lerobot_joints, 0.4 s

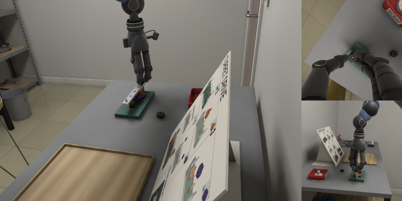R joints 133 1 -135 97 -42 37 -104, 761 86 904, 0 0 -100, 32 -95 0, 15, tips 0 -20 177, 15 17 178, -15 19 178. Torso joints 505. Base. Camera 795 -805 1282, -1 88 -48, 100 -4 -8
{"j1.pos": 132.7, "j2.pos": 1.4, "j3.pos": -134.8, "j4.pos": 97.2, "j5.pos": -42.3, "j6.pos": 37.2, "j7.pos": -104.1, "grip.pos": 10, "thumb_x.pos": 0.0, "thumb_y.pos": -20.5, "thumb_z.pos": 176.5, "index_x.pos": 15.2, "index_y.pos": 16.5, "index_z.pos": 178.1, "middle_x.pos": -15.2, "middle_y.pos": 18.5, "middle_z.pos": 178.0, "t1.pos": 505.0, "forward.pos": 0.0, "left.pos": 0.0, "turn_left.pos": 0.0}

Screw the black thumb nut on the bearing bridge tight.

{"j1.pos": 128.1, "j2.pos": 4.7, "j3.pos": -127.1, "j4.pos": 96.0, "j5.pos": -53.7, "j6.pos": 34.0, "j7.pos": -58.8, "grip.pos": 1, "thumb_x.pos": 0.0, "thumb_y.pos": -9.3, "thumb_z.pos": 172.5, "index_x.pos": 15.2, "index_y.pos": 8.8, "index_z.pos": 175.3, "middle_x.pos": -15.2, "middle_y.pos": 10.9, "middle_z.pos": 175.2, "t1.pos": 504.1, "forward.pos": 0.0, "left.pos": 0.0, "turn_left.pos": 0.0}
